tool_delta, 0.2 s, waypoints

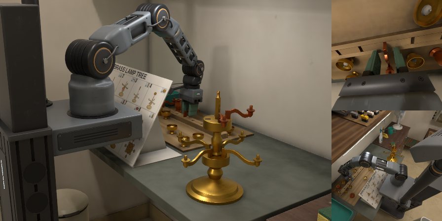R 104 484 1663, -6 100 -3, -55 -1 84, 34. Base. Camera 533, 0 28 96, 100 -1 0

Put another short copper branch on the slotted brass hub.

R500500500500500500466 B500500500
